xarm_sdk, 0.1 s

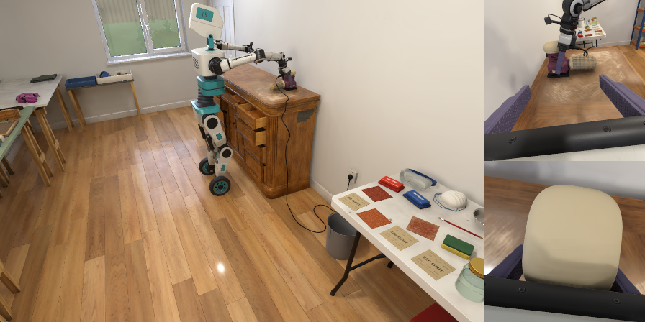R 684 -190 977, 36 1 -93, 2 -100 0, 98. L 594 152 1124, 16 -94 -31, -99 -17 -1, 128. Base. Camera -571 -2288 1669, 30 80 -52, 93 -37 -4
right.set_servo_cartesian([683.8, -190.2, 977.3, -180.0, -21.0, 1.1])
right.set_gripper_position(648)
left.set_servo_cartesian([593.5, 151.7, 1124.2, -178.1, -72.0, -82.1])
left.set_gripper_position(850)
base.move(0.0, 0.0, 0.0)

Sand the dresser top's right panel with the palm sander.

right.set_servo_cartesian([682.7, -215.2, 952.4, -180.0, -19.7, 1.0])
right.set_gripper_position(583)
left.set_servo_cartesian([596.5, 150.3, 1122.2, -178.7, -71.9, -81.5])
base.move(0.1, 0.1, 0.0)
